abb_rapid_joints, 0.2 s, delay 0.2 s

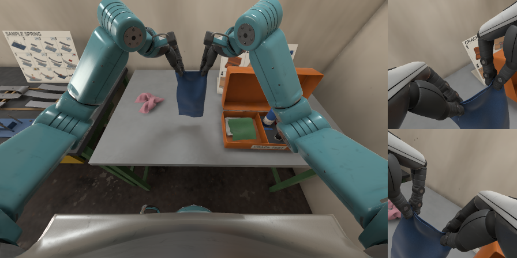R joints 64 12 -34 101 34 -93 47, 564 -32 1147, 9 35 -93, 98 11 14, 0, tips 15 37 125, 20 49 125, 3 48 126. L joints 67 20 -41 103 41 -88 53, 563 48 1147, 9 -36 -93, -98 10 -14, 0, tips 15 -39 126, 21 -51 126, 5 -49 127. Torso joints 353. Base. Head 0 54. Camera 125 0 1399, 58 0 -81, 0 -100 0
T_ROB_R: MoveAbsJ [63.9,11.7,-34.5,101.2,33.7,-92.7,47.4], vmax, fine, tool0;
T_ROB_R: g_MoveTo 0.0;
T_ROB_R: Set_thumb [14.5,37.4,125.3];
T_ROB_R: Set_index [19.6,49.5,125.3];
T_ROB_R: Set_middle [3.4,47.5,126.0];
T_ROB_L: MoveAbsJ [67.4,19.7,-40.7,102.8,40.8,-87.7,52.9], vmax, fine, tool0;
T_ROB_L: g_MoveTo 0.0;
T_ROB_L: Set_thumb [14.9,-39.1,125.6];
T_ROB_L: Set_index [21.1,-50.5,125.7];
T_ROB_L: Set_middle [4.9,-48.7,126.5];
Set_torso [352.9];
Set_base [0.0,0.0,0.0];
Set_head [0.1,54.3];

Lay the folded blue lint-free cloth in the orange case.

T_ROB_R: MoveAbsJ [63.9,11.7,-34.5,101.1,33.8,-92.7,47.3], vmax, fine, tool0;
T_ROB_R: Set_thumb [17.2,62.1,115.7];
T_ROB_R: Set_index [19.4,33.5,118.7];
T_ROB_R: Set_middle [4.6,40.1,122.0];
T_ROB_L: MoveAbsJ [67.4,19.8,-40.6,102.8,40.9,-87.7,52.8], vmax, fine, tool0;
T_ROB_L: Set_thumb [17.0,-63.9,115.8];
T_ROB_L: Set_index [19.5,-35.5,119.3];
T_ROB_L: Set_middle [5.0,-39.3,121.4];
Set_base [-0.2,-118.2,0.1];
